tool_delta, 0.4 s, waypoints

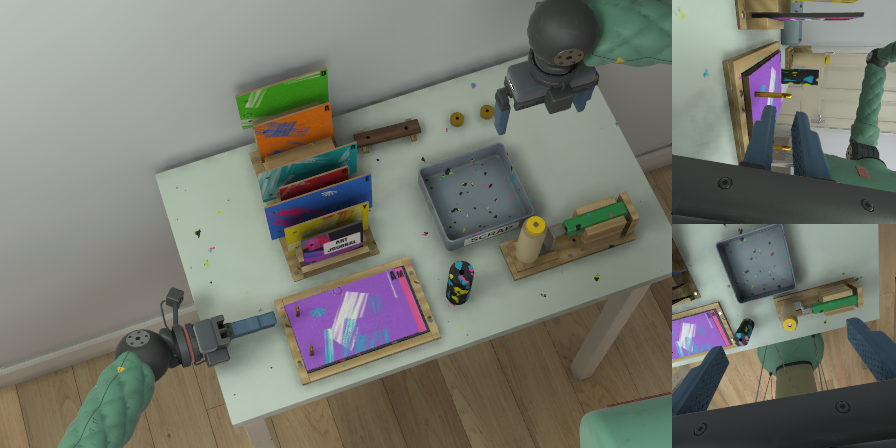R 245 1347 772, 0 100 0, 96 0 30, 110. L -171 1650 568, 93 15 33, 21 -96 -17, 16. Base. Camera 1708, -3 91 41, 100 4 0

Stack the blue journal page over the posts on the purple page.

R500500500500500500500 L554499501496505552500 B500500500
